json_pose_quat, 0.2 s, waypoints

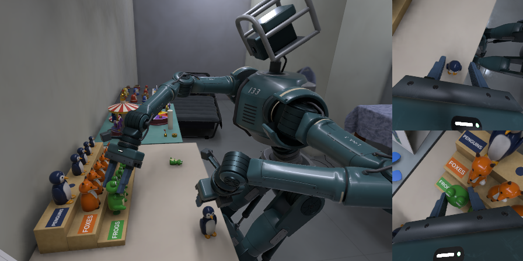R 584 194 119, 34 46 -82, 79 -61 -1, 48. L 308 281 113, 12 -56 -82, -98 -21 0, 55. Base. Camera 443 837 558, -15 -91 -38, -99 15 3
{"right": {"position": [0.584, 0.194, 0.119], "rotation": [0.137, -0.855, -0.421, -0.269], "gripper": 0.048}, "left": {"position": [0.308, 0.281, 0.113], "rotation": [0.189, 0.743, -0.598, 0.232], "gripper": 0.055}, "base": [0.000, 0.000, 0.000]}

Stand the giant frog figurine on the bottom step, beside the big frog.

{"right": {"position": [0.584, 0.194, 0.105], "gripper": 0.038}}
